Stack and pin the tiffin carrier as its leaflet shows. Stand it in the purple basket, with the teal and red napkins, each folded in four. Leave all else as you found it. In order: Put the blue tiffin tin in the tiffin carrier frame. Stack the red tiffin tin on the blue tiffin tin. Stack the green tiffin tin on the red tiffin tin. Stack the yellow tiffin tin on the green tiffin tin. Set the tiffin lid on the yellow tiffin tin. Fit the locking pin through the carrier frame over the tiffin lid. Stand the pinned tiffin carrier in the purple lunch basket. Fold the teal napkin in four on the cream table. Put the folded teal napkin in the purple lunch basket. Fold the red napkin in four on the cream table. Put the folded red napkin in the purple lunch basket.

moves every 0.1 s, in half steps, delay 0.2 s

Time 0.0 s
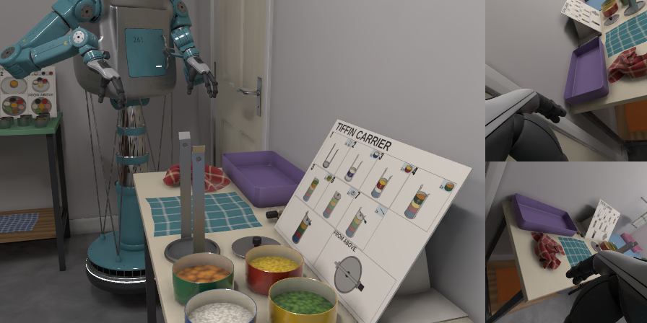C516 R389558624500600500578500438096t515488623i521606624m504606625e301529653 L459557677500600500422500562096t515512623i521394624m504394625e447546755

hold
B500498501
B500494502
B499487505
B499480507
B499474510
B498468512
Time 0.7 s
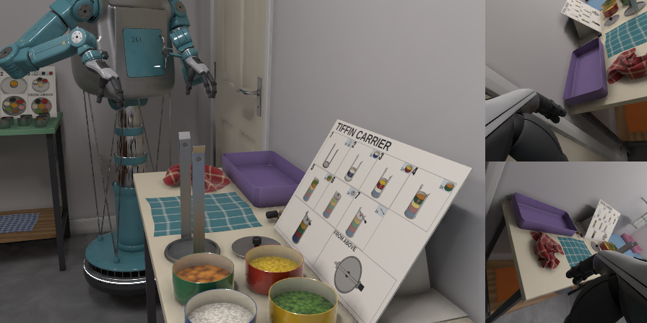C516 R388558622500600500579500439096t515488623i521606624m504606625e300529651 L457557675500600500421500561096t515512623i521394624m504394625e445546753

B498462514
B498457516
B498452518
B498448519
B497444521
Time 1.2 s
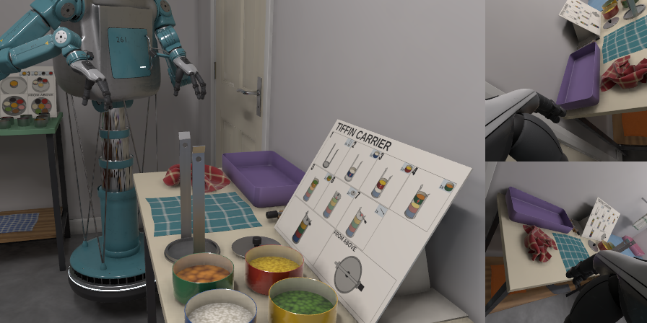C516 R380558604500600500583500444096t515488623i521606624m504606625e290529627 L445557662500600500417500556096t515512623i521394624m504394625e428546738

B497440522
B497436523
B498434524
B498432525
B498431526
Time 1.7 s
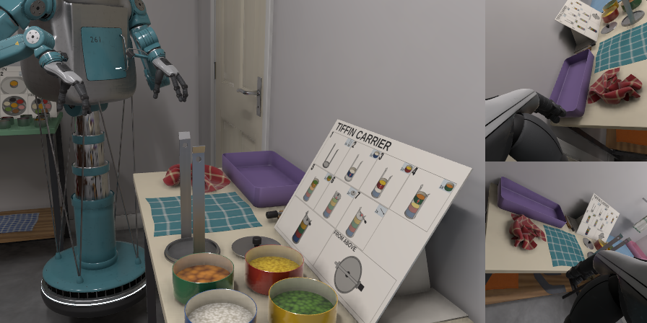C516 R369558578500600500587500451096t515488623i521606624m504606625e278529593 L430557642500600500413500549096t515512623i521394624m504394625e406546716

B497430527
B497430526
B497430526
B498431526
B498433525
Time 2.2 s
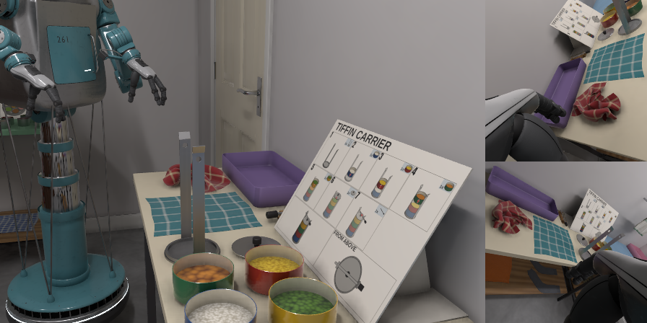C516 R362558551500600500591500459096t515488623i521606624m504606625e270529561 L416557620500600500409500541096t515512623i521394624m504394625e388546694

B497435524
B497437523
B498440522
B498444521
B498449519
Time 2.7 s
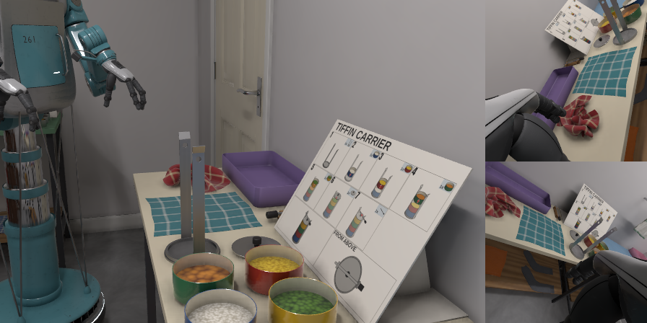C516 R356558522500600500595500468096t515488623i521606624m504606625e264529522 L404556595500600500405500532096t515512623i521394624m504394625e368546666

B498454517
B498458516
B498464514
B498470511
B498475509
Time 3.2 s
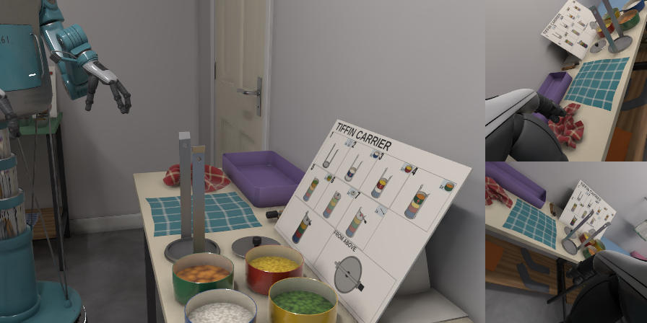C516 R355558498500600500597500476096t515488623i521606624m504606625e262529489 L397557575500600500403500525096t515512623i521394624m504394625e354546641

B499481507
B499488504
B500495502
hold
hold
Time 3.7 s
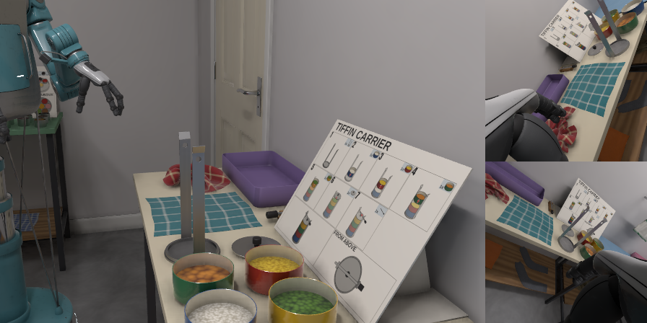C516 R354558491500600500598500478096t515488623i521606624m504606625e262529480 L394557569500600500403500522096t515512623i521394624m504394625e350546634

hold
hold
Ri500501500
Rt500495498i500506497m500503498
Rt499488494i500515492m500510494
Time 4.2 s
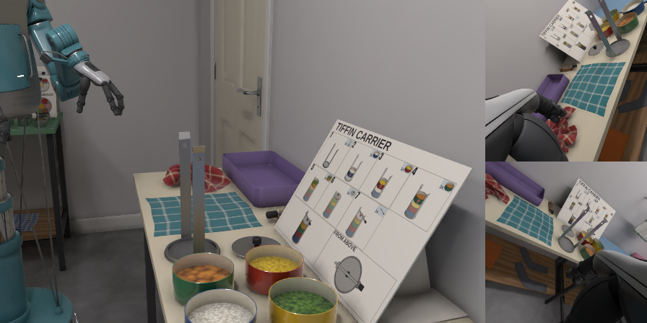C516 R354558491500600500598500478096t515488623i521606624m504606625e262529480 L395557569500600500403500522096t515512623i521394624m504394625e351546634

Rt499481489i500519488m500514491
Rt500481486i500519487m500520486
Rt500487489i500513488
Rt501494493m500510492
hold
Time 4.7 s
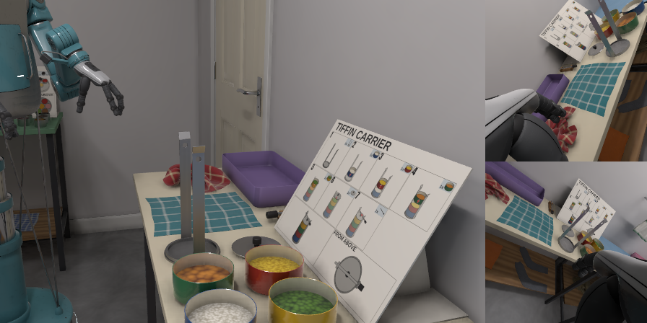C516 R354558491500600500598500478096t515468611i521625613m504624613e262529480 L395557569500600500403500522096t515512623i521394624m504394625e351546634

hold
R515494512500496500500t500500501i500499500m500499500 L503496519499506498500t500498500i500501500m500501500
R533488528500490500500t500502502i500497502m500497502 L507490544498512496500t500493502i500505501m500503500
R555480544500484500500t500504503i500496503m500498501 L514484570495520496500t500496501i500504501e517500584
R568474557500478500500t500502502i500499502m500498502 L518480586495526496500t500497501i500503501e524490614
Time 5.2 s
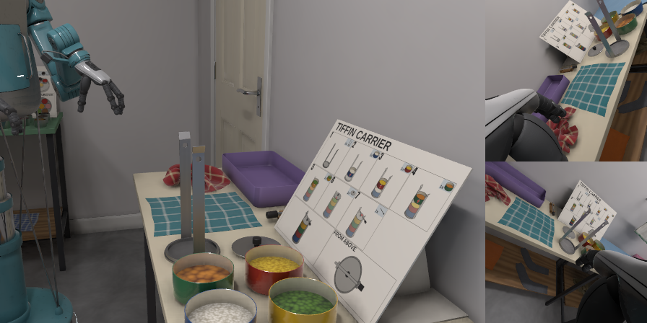C516 R357557493500600500598500480096t515464607i521629608m504630608e264529479 L395556572501600500403501525096t515511623i521396625m504394625e351547636

R575470562500476500500t500503502i500499500m500499500 L519478596495528496500t500498500i500502500e513484624
R577468566502476499500t500509506i500494503m500496502 L519478601495530494500t500492501i500506501m500502500
R579468565502474499500t500503503i500496504m500496504 L517478602495530494500t500498500i500503500m500505500
R580468566500474500500t500502503i500498503 L518478603495530494500t500497500i500504500m500505500
R580470566500476500500i500498503m500497504 L520478602495530496500m500505500
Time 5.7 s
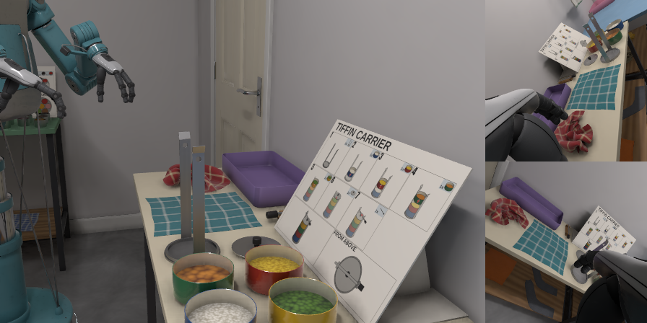C516 R377549510500600500600500503096t515472613i521623612m504625612e297534477 L400550598506600493414508550086t515502625i521403626m504399625e352543671

R579470565501476497500t500501501i500495504m500495504 L519478601495530496500t500498500i500501500m500501500
R575470560501476497500t500502501i500496503 L517476602495530494500t500485501i500509501m500505500
R565472556502478499500t500503501i500497502m500496503 L517476602495530494500t500498500i500504500e453432595
R550480544502484499500t500503502 L519478601493530495500t500499499m500505500e455434578
R535488527501490497500t500501500i500496501m500499500 L519478601493530495500t500502499i500500499m500505500e461442559
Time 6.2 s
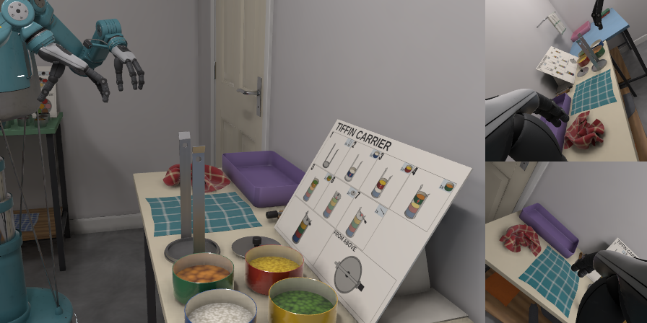C516 R396542525500600500597500523096t516473614i521619616m504620617e320533485 L405544623509599488430515570073t516495626i521409626m504404625e345530696

R516494514t500507503i500492503m500496501 L519476601495530494500i500502499m500505500e469456541
R505496504500498500500t500500499i500499500m500499500 L518476599495530494500t500496500i500504500m500505500e481470524
R500500500t500505502i500498501m500498501 L516478595495530496500i500504500m500505500e493482513
Rt500498499i500505498m500502499 L515482585497526495500t500496500i500504500m500504500
Rm500502500 L513486563498520496500t500498500i500502500m500501500
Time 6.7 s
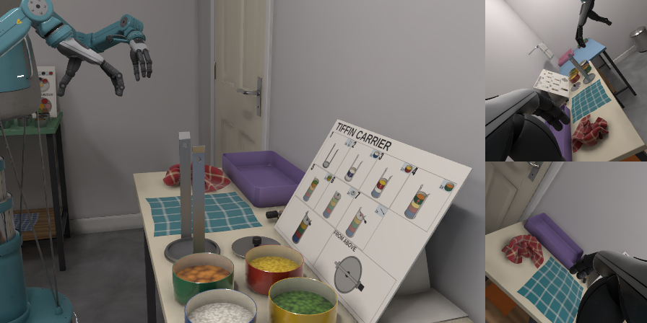C516 R402540531500600500596500529096t516478616i521614618m504617618e329531489 L411538650510597479453523585067t516494625i521413625m504412625e335517710

Ri500503499 L508492541499514498500t500487499i500509499m500504499
L502496521t500499500i500502500m500501500
Li500498500
hold
hold
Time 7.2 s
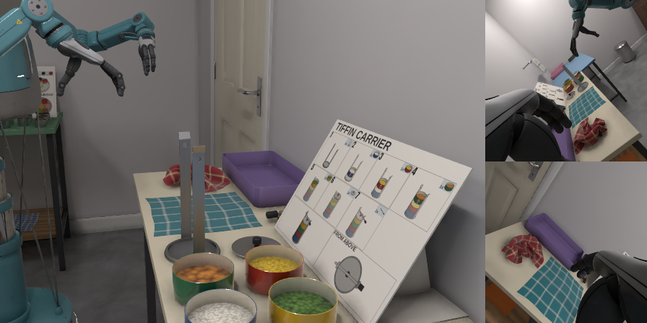C516 R402540531500600500596500529096t516476616i521618617m504619618e329531489 L413535662510597476465526590057t515489625i521418625m504416625e337515711

hold
B502498501
B504493502
B507486504
B511481505
B514476506
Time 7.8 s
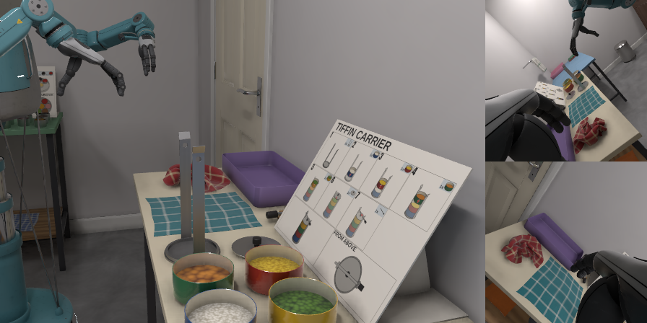C516 R403540530500600500595500530096t516476616i521618617m504619618e330531488 L413535662510597476465526590060t515491625i521416625m504416625e337515710

B516471508
B519466510
B521462510
B523458511
B526454513
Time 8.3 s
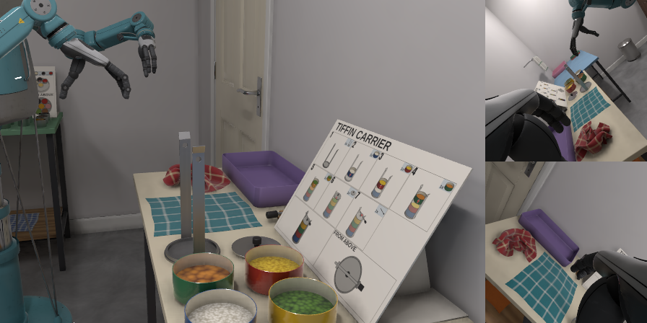C516 R410540515500600500594500533096t516476616i521618617m504619618e340531469 L416535647510597476462526589060t515491625i521416625m504416625e339515691

B528451514
B530448514
B531445515
B532443516
B533441516
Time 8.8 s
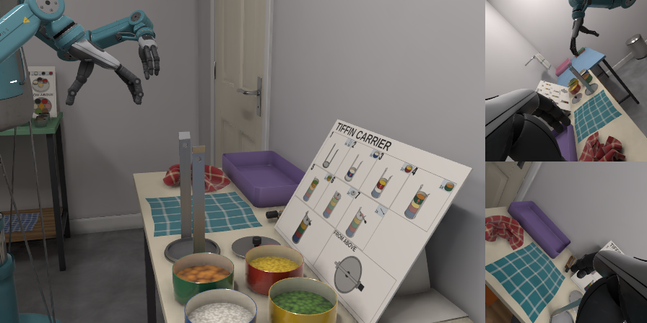C516 R422540494500600500593500537096t516476616i521618617m504619618e353531446 L422535626512597477458526587060t515491625i521416625m504416625e342515668

B535439517
B535439517
B535439517
B535439517
B534439517
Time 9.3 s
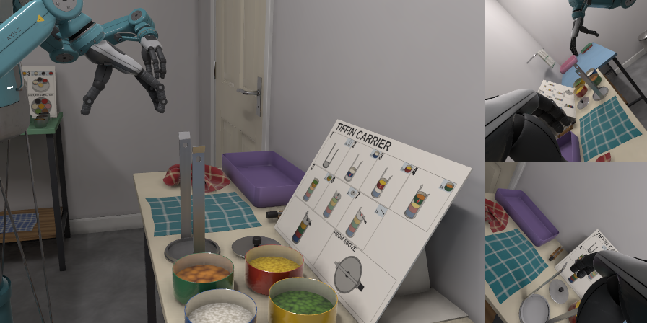C516 R442540462500600500590500544096t516476616i521618617m504619618e378531407 L432535594513597478452526584060t515491625i521416625m504416625e350515628

B534440516
B533442516
B532444516
B530447515
B528450514
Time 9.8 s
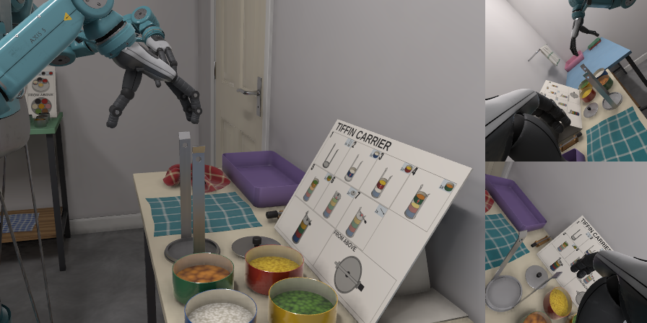C516 R462540435500600500587500549096t516476616i521618617m504619618e401531377 L444535566514597479446526580060t515491625i521416625m504416625e359515595

B527453513
B525456512
B522460511
B519465509
B517469508
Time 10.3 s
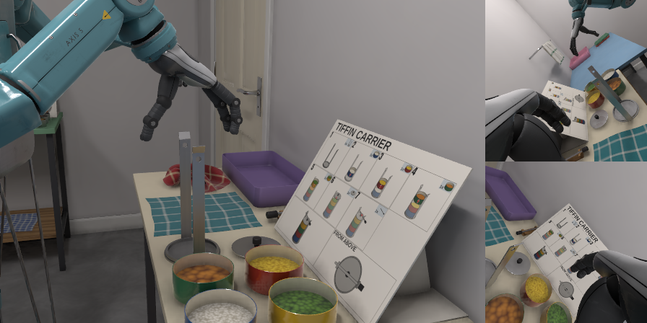C516 R479540415500600500584500554096t516476616i521618617m504619618e421531354 L454535544516597480442526577060t515491625i521416625m504416625e368515569

B515474507
B512479506
B508485504
B505490503
B503495502
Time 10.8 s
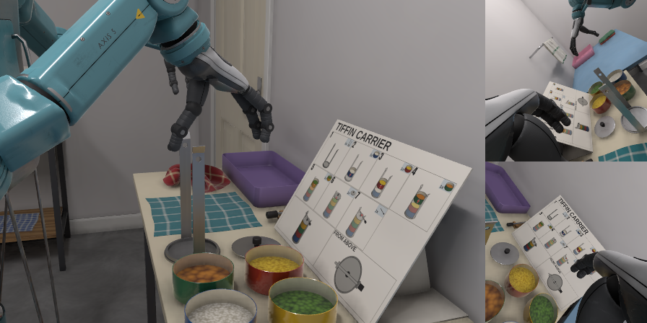C516 R488540404500600500583500556096t516476616i521618617m504619618e430531343 L460535533516597480440526576060t515491625i521416625m504416625e373515558

hold
hold
hold
hold
hold
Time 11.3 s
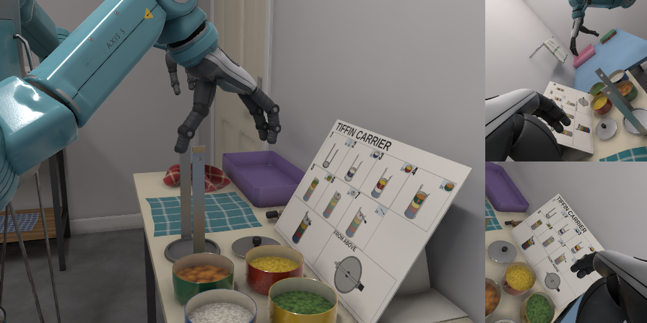C516 R490540403500600500582500557096t516476616i521618617m504619618e432531341 L461535531516597480440526575060t515491625i521416625m504416625e373515555

hold
hold
hold
R500506500 L500506500
R500518500e503516496 L500518500e504528495
R500534500e506532495 L500534500e508550494
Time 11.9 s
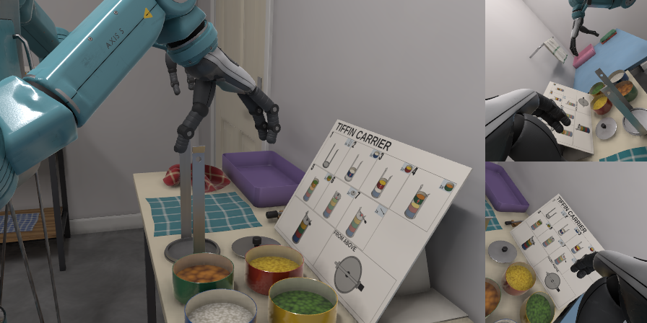C516 R490540402500600500582500557096t516476616i521618617m504619618e432531341 L461535531516597480440526575060t515491625i521416625m504416625e373515555

R503546501e506544495 L502546499e507560492
R503554501e502546495 L503554501e506560490
R500552500e500546496 L500552500e505556493
R499546498e503544496 L500544500e504550495
R499540498e507542496 L500540500e504546498
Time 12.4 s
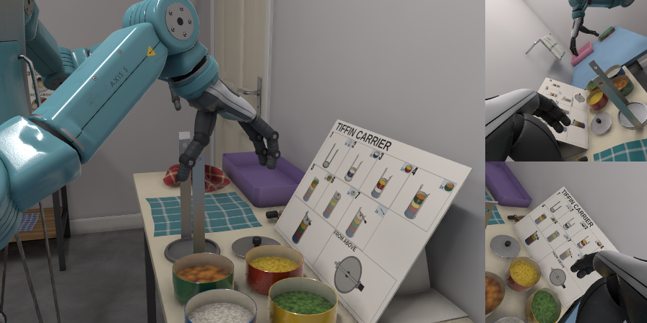C516 R490551403500600500582500557096t516476616i521618617m504619618e433539340 L461546531516597480440526575060t515491625i521416625m504416625e375527553

R500542500e507542496 L500542500e505548497
R500540500e508542498 L500540500e505548497
R500540500e508542498 L500542500e504548495
R500540500e508542498 L500540500e504548495
R500538500e510540497 L500538500e505548497
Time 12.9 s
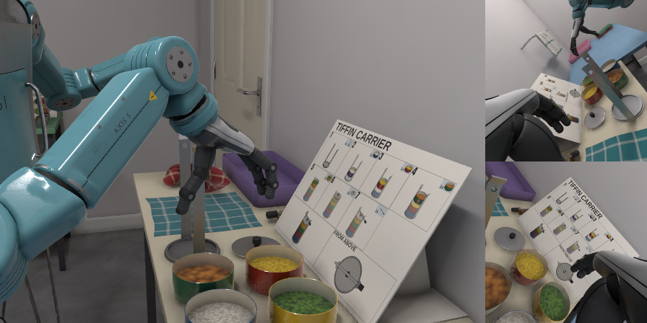C516 R490564402500600500583500556096t516476616i521618617m504619618e434553339 L461559531516597480440526575060t515491625i521416625m504416625e376543552

R500528500e514538497 L500528500e506544499
R500514500e512524498 L497514499e506532499
Re506506499
hold
L500502500
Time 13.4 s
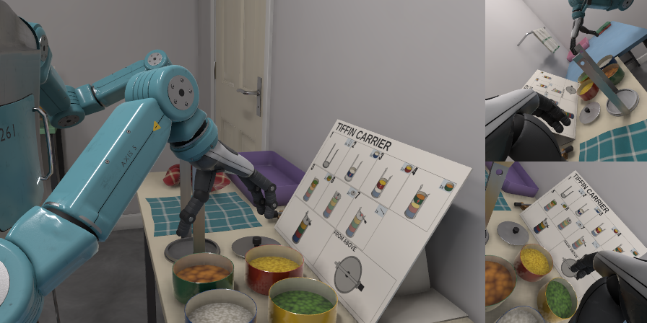C516 R490570403500600500583500556096t516476616i521618617m504619618e437561338 L461564531516597480440526575060t515491625i521416625m504416625e377552552

hold
R500502500
R498512496500498500500
R496530493500494500500
R497550490500490500500
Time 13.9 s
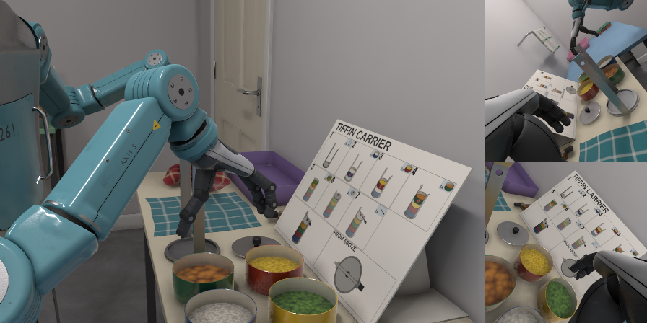C516 R490570402500600500582500557096t516476616i521618617m504619618e436561338 L461565531516597480440526575060t515491625i521416625m504416625e377552551

R495566487500488500500
R493576483500486500500
R493578483500484500500i500499500m500499500
R495574487500488500500t500500501
R495566491500492500500
